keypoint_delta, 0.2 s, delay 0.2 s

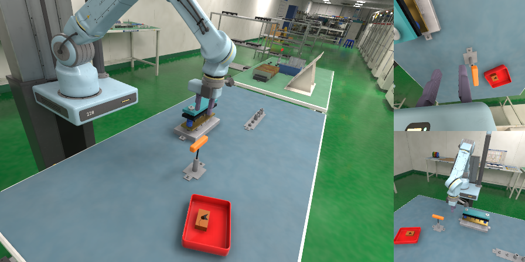R 77 305 638, 0 100 0, 85 -1 -52, 35. Base. Camera 486, 7 52 85, 99 -13 0

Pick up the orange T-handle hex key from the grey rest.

R492507412500500499500500499 B500500500
